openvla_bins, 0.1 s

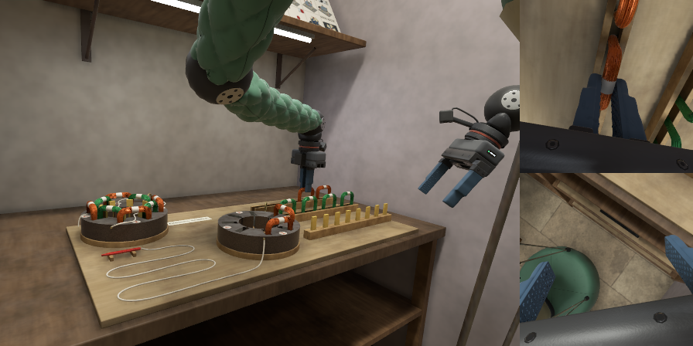R 361 41 651, -59 79 18, 10 -14 98, 110. L 148 48 1035, -5 99 16, 59 16 -79, 12. Base. Camera 1115, 6 -99 -15

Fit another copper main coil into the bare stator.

128 128 128 128 128 128 255 129 119 127 128 128 128 0 128 128 128
